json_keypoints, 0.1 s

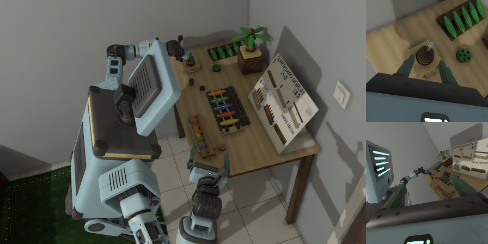R 361 -278 436, 33 94 -7, 86 -33 -39, 110. L 512 688 89, 46 44 -77, 70 -71 1, 61. Base. Camera 190 -958 1379, 9 66 -74, 96 -25 -10
{"right": {"points": [321.8, -390.9, 444.6, 304.8, -256.5, 461.8, 416.8, -298.8, 411.0]}, "left": {"points": [457.8, 635.1, 181.8, 540.7, 659.3, 89.3, 484.0, 716.8, 88.8]}, "base": [0.0, 0.0, 0.000]}

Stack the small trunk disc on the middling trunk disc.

{"right": {"points": [321.9, -391.1, 444.7, 305.0, -256.7, 461.8, 416.8, -299.1, 410.8]}, "left": {"points": [442.7, 585.5, 191.8, 526.8, 605.4, 99.3, 473.2, 665.8, 98.8]}, "base": [-0.1, 0.1, 0.000]}
